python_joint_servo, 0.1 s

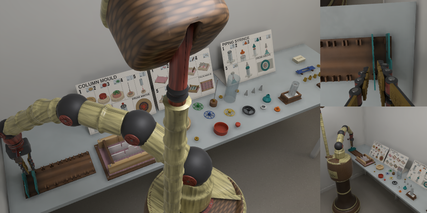R joints -22 56 21 50 0 53 47, 750 285 129, 0 0 -100, 43 90 0, 16. Torso joints 423. Base. Camera -242 515 1317, 46 -55 -69, -77 -64 0
arm.servo_j([-0.376, 0.976, 0.370, 0.874, 0.000, 0.918, 0.819])
arm.gripper.move(0.016)
torso.move(0.423)
base.move(0.000, 0.000, 0.000)

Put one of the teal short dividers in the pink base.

arm.servo_j([-0.376, 0.984, 0.369, 0.868, -0.002, 0.914, 0.819])
